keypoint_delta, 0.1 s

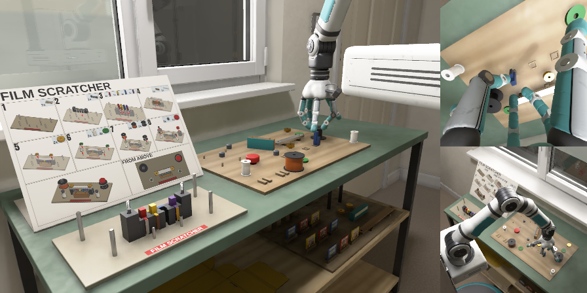R 314 262 1068, 0 100 -1, -79 0 61, 31, tips 0 -23 147, 111 -36 131, 14 19 147, -14 19 146, -109 -35 133. Base. Camera 1103, -1 29 96, 100 2 0

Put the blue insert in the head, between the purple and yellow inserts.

R500506500494500505506500495t500505500i502499498m497496500r503496500l496499496 B500500500
